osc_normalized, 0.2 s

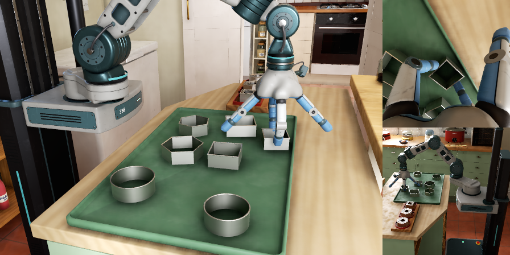R 624 -80 42, 0 0 -100, 22 -97 0, 55, tips 0 -36 157, 122 0 140, 0 38 158, -122 0 140. Base. Camera 673 -891 383, -29 88 -38, 95 30 -3

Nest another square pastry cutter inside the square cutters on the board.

[0.001, 0.000, 0.036, 0.000, 0.000, 0.000, 0.50, 0.000, 0.008, -0.004, -0.019, 0.000, 0.018, 0.000, 0.000, 0.000, 0.019, 0.000, 0.018, 0.000, 0.000, 0.000]
